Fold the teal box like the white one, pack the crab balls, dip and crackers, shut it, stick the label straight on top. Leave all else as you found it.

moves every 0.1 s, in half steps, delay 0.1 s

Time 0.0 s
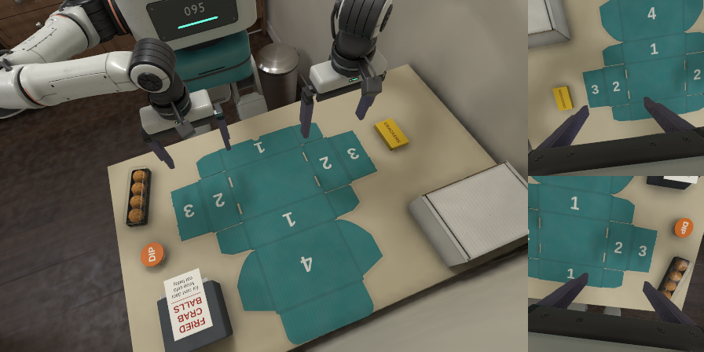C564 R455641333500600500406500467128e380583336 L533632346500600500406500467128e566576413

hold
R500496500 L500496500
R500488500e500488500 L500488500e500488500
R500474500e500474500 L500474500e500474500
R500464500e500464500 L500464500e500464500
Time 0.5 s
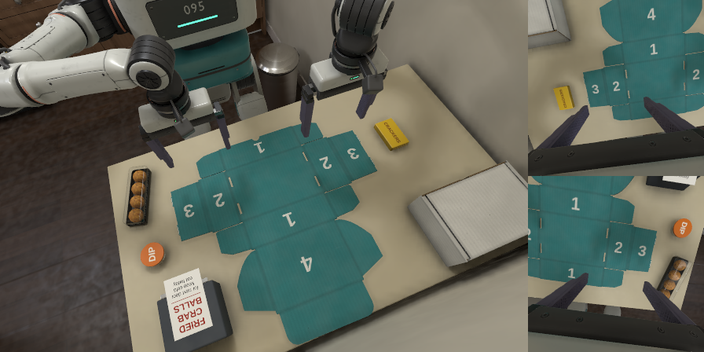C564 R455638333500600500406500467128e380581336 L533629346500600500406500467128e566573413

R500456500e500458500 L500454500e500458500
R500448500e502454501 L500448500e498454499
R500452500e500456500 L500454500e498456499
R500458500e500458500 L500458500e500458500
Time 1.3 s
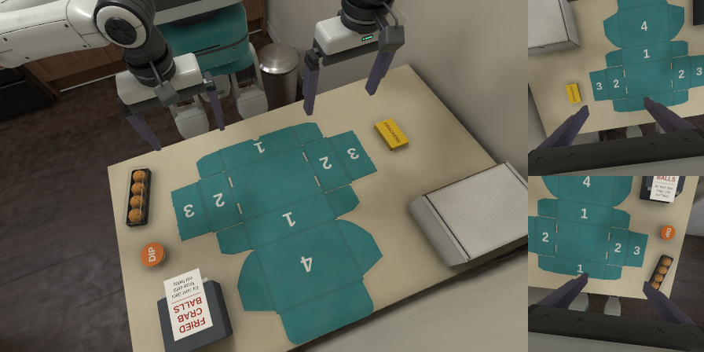C564 R455619333500600500406500467128e380564336 L533611346500600500406500467128e565557413

R500460500e500460500 L500462500e500460500
R500462500e500460500 L500462500e500462500
R500464500e500462500 L500462500e500462500
R500464500e500462500 L500462500e500462500
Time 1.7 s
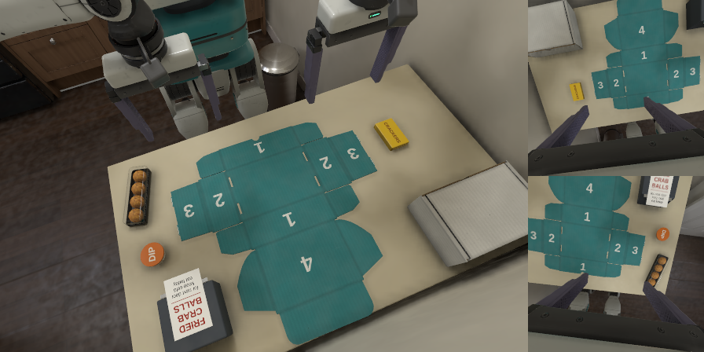C564 R455609333500600500406500467128e380553336 L533601346500600500406500467128e565545413

R500462500e500462500 L500462500e500462500
R500462500e500462500 L500462500e500462500
R500466500e500464500 L500466500e500464500
R500474500e499470497 L500474500e503468499
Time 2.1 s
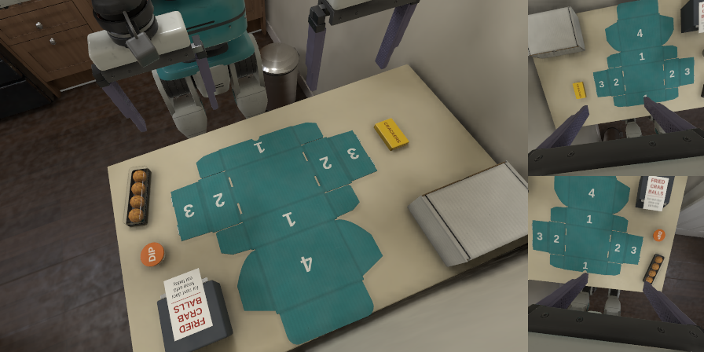C564 R455601333500600500406500467128e380545336 L533593346500600500406500467128e565537413

R500486500e499482497 L500488500e503480499
Re500492500
hold
L500498500
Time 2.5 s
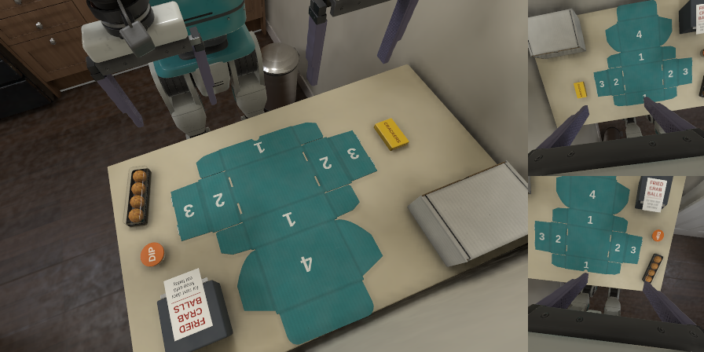C564 R455600333500600500406500467128e380542336 L533592346500600500406500467128e566535413

hold
R500500500500500500460 L500498500500500500460
R510508498501498489460 L487508491495504509460
R525522500501494471460 L465520480487512525460
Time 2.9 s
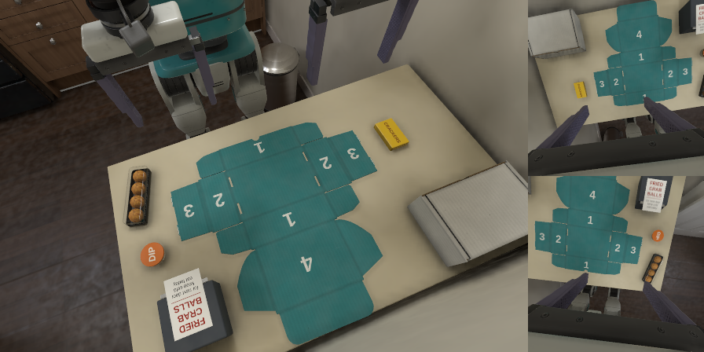C564 R455600333503600500406503466128e379543336 L532592345498600499405497468122e566536413

R547526504503490447500 L440526464475516543460
R569520511502488427460 L418520446463516562460
R577492518503490416460 L415494433454510571460
R579458521506494411460 L426462425450498573460e531568544
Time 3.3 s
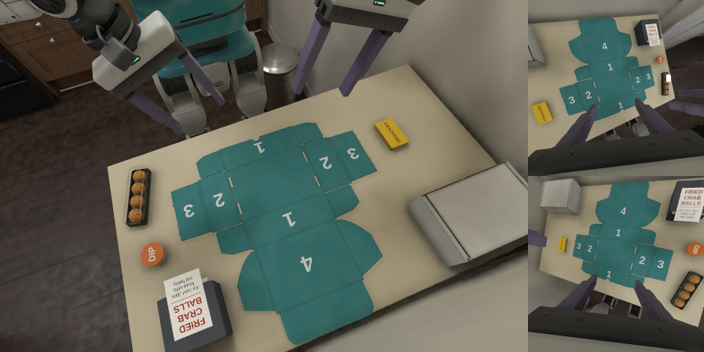C564 R469603335550587504422547460088e361558339 L516595335456587477413453484073e573549419

R575426517511502411460 L451430418450486573460e523556542
R566398503516510414460e441556535 L477408411453476572460e517558532
R552380478521518416460 L511394406458464571467
R539372448528526420460 L543390405464456569500
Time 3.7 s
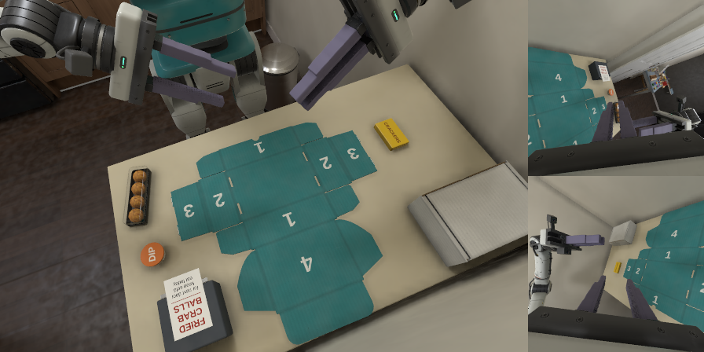C564 R482586336589545506459585468048e350568344 L510580318429547448446416496002e576558425

R519380417534534427460 L573400407472450567500
R503392391538538436460 L597414411482448565500
R488420381537538447477 L616436416489446564500
R475448379532538460500 L628458425494446563500
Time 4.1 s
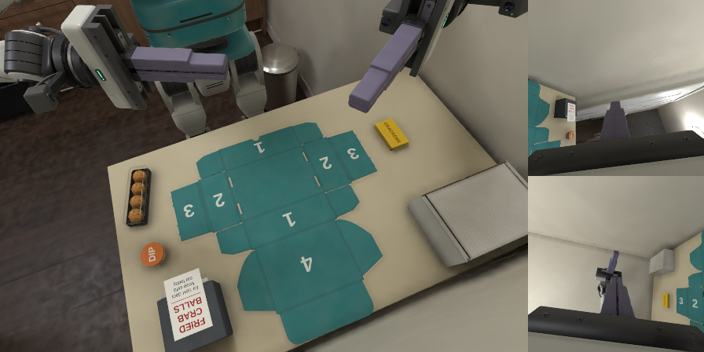C564 R485562317599497486503600497000e347577348 L527560299442503418493400501000e577569427

R470476380528540472500e497428489 L635484433501446559500
R470496380529540479500e510434485 L640508440508446558500
R469518373534542482500e521452482 L635536449512448558500
R462526365540546480500e525472482 L632560459516448556500
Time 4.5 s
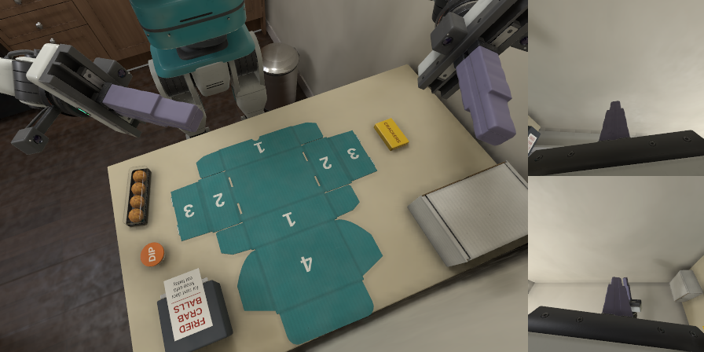C564 R478559288586484452528594518000e349565345 L560560284487489402541409505000e575575425

R455540366542548479500e533484479 L620582468524448553500
R451558373546548481500e538494479 L605602476529450553500e493452467
R449578383550546483500e541496478 L585624488533452553500e487456460
R451596395550546486500 L565636500538456552500e484468462
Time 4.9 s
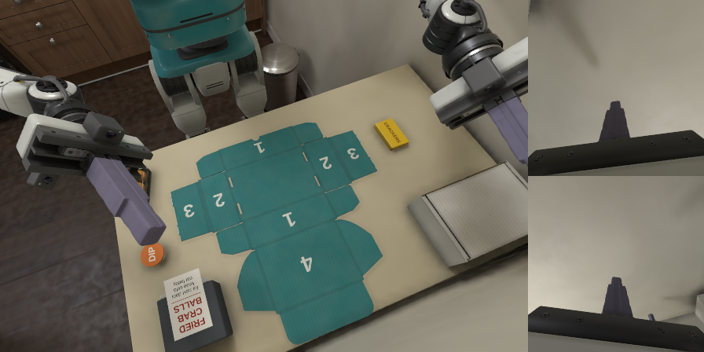C564 R467571260562495421550580534000e356563341 L583581278524511404571430510000e573567418

R451610413553546489500 L538648513541460551500e480478460
R453622430556544493500 L516648526542462549500e477486454
R457632453557542494500 L495646540546464549500e476492460
R462642473561542496500 L478642551549468548500
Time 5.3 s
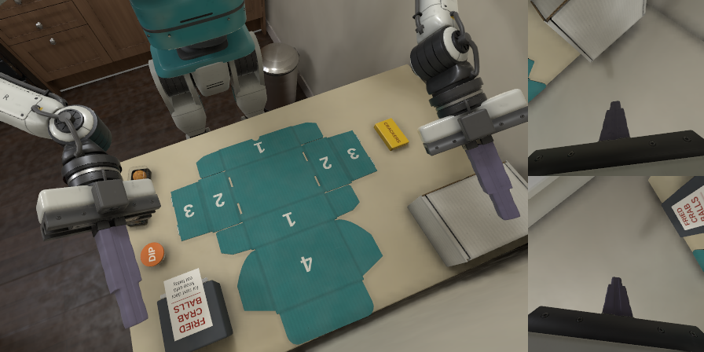C564 R456597244533527410568560543000e367563336 L588613284538552423589457515000e569564409

R467646498564540499500 L461632565550472547500
R472642524567538501500 L445622579553472546500
R478636551570536500500 L426604590555474547500
R487628577574536501500 L410584595557476546500
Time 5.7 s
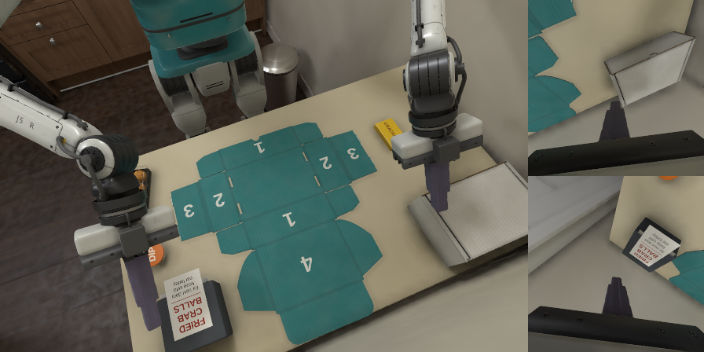C564 R449628248509568427581537545000e380565334 L577640300526587458596482523000e564567403

R501612602577534500500 L398558600558478544500
R518590625580530499500 L386536601558480544500
R536560638577526495500 L412536573544486532500
R552532642573524493500 L461556531522494514500
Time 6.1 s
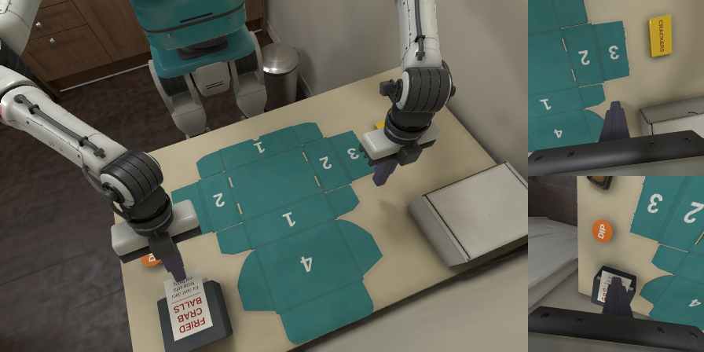C564 R453647273499597476591511539000e394571334 L555650320501600497594500533000e557571396

R545534605552516496500 L494572508
R523554546523506499500 L500570500
R502570510 L501556498
R498570499 L501538498
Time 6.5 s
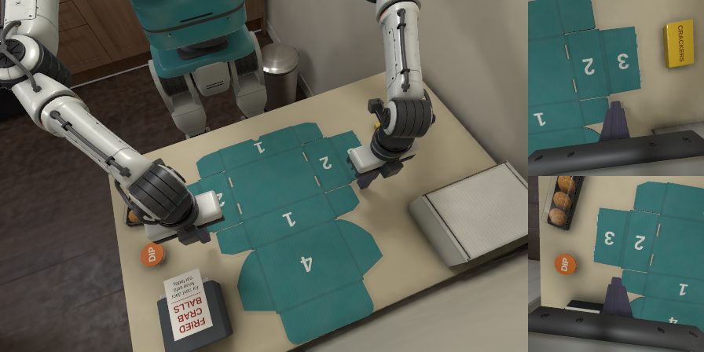C564 R459658287499600500594500534000e404577336 L554665321500600501594500533000e553578393

R501558498 L503522499
R501538498
R499520497
R499508497 L498498499
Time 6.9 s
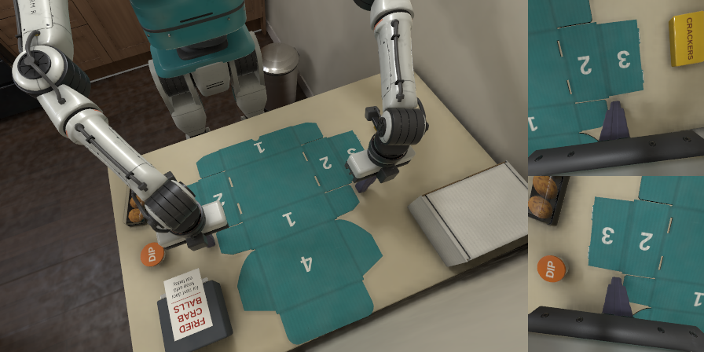C564 R459668287500600500594500534000e407582338 L555668321500600500594500533000e552580393

R500502500
hold
hold
R500502500 L500502500
R500508500 L500508500
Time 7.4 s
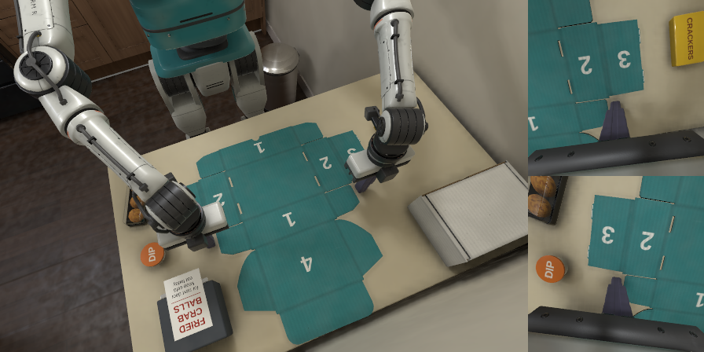C564 R459668287500600500594500534000e407582338 L555668321500600500594500533000e552580393

L500510500
R500510500 L500508500
hold
hold
R504506502 L496506498
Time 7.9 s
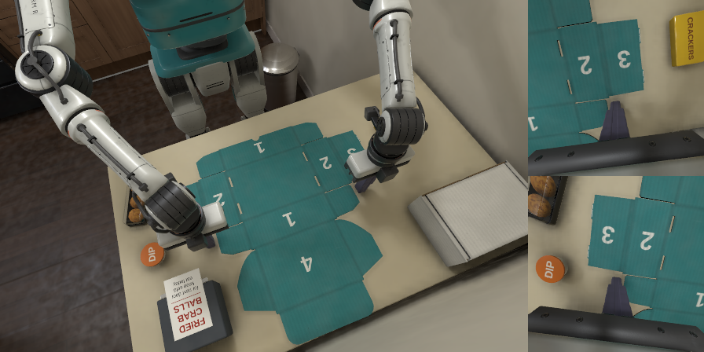C564 R459668287500600500594500534000e407582338 L555668321500600500594500533000e551580393

R508504502 L493502496
R515502506 L486502493
R521502507501500498500 L482502491
R515502506 L485500494
